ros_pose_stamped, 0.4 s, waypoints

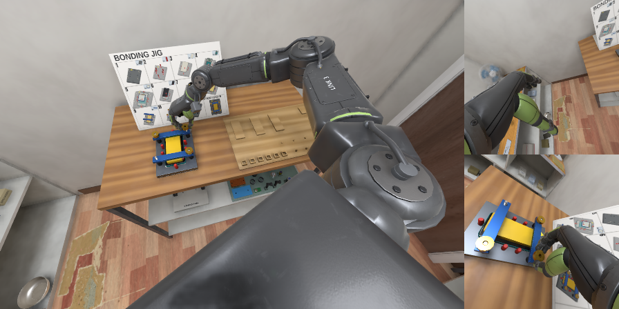R 565 -168 84, 0 0 -100, 60 80 0, 20, tips 14 29 124, 24 63 125, 7 64 125, -10 43 56, -22 42 51. L 402 371 476, 0 0 -100, -100 0 0, 96, tips 15 12 123, 21 -106 124, 4 -106 125, -13 -107 122, -28 -104 102. Base. Head -37 56. Camera 80 -41 579, 45 -33 -83, -60 -80 0
right_pose: {position: {x: 0.5655, y: -0.1684, z: 0.0838}, orientation: {x: -0.319, y: -0.948, z: 0.001, w: 0.001}}
right_gripper: {position: 0.0200}
right_thumb: {thumb_x: 0.0144, thumb_y: 0.0287, thumb_z: 0.1243}
right_index: {index_x: 0.0243, index_y: 0.0633, index_z: 0.1249}
right_middle: {middle_x: 0.0067, middle_y: 0.0641, middle_z: 0.1252}
right_ring: {ring_x: -0.0098, ring_y: 0.0427, ring_z: 0.0562}
right_little: {little_x: -0.0219, little_y: 0.0417, little_z: 0.0511}
left_pose: {position: {x: 0.4020, y: 0.3706, z: 0.4760}, orientation: {x: 0.707, y: -0.707, z: -0.001, w: 0.001}}
left_gripper: {position: 0.0960}
left_thumb: {thumb_x: 0.0151, thumb_y: 0.0120, thumb_z: 0.1231}
left_index: {index_x: 0.0211, index_y: -0.1057, index_z: 0.1242}
left_middle: {middle_x: 0.0040, middle_y: -0.1062, middle_z: 0.1253}
left_ring: {ring_x: -0.0125, ring_y: -0.1069, ring_z: 0.1215}
left_little: {little_x: -0.0281, little_y: -0.1044, little_z: 0.1022}
base: {forward: 0.0000, left: 0.0000, turn_left: 0.000}
head: {pan: -0.638, tilt: 0.981}

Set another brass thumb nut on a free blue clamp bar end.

right_pose: {position: {x: 0.5660, y: -0.1685, z: 0.0787}, orientation: {x: -0.319, y: -0.948, z: 0.001, w: 0.001}}
right_gripper: {position: 0.0054}
right_thumb: {thumb_x: 0.0151, thumb_y: 0.0427, thumb_z: 0.1203}
right_index: {index_x: 0.0233, index_y: 0.0578, index_z: 0.1232}
right_middle: {middle_x: 0.0063, middle_y: 0.0564, middle_z: 0.1223}
right_ring: {ring_x: -0.0099, ring_y: 0.0421, ring_z: 0.0559}
right_little: {little_x: -0.0216, little_y: 0.0417, little_z: 0.0511}
base: {forward: -0.0001, left: 0.0000, turn_left: 0.000}
